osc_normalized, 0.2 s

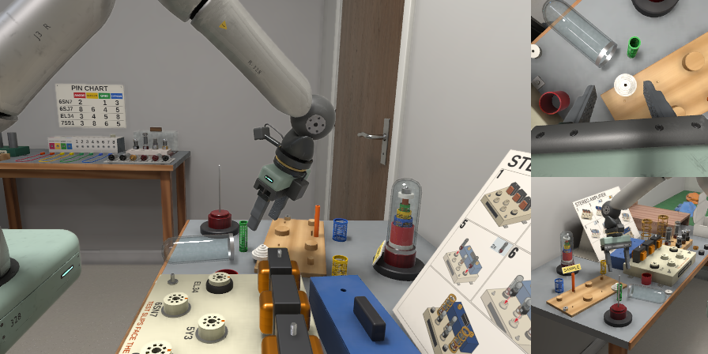R 489 199 899, -34 27 -90, 60 80 1, 64. Camera 458 -465 1125, 5 98 -21, 100 -4 2

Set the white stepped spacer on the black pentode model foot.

[-0.012, 0.065, -0.140, 0.014, 0.040, -0.072, -0.17]
